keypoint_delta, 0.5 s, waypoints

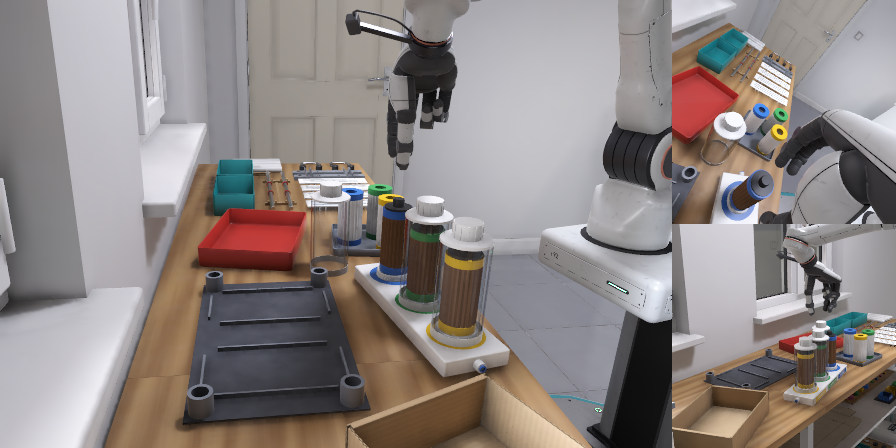R 119 197 938, -1 100 1, 5 0 100, 62, tips 22 24 176, 33 108 178, 9 108 178, -14 57 94, -30 55 84. Base. Camera 484, 1 33 94, 100 -3 0

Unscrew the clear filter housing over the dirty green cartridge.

R542511447449499515557499479t500500500r500500500l500500500 B500500500
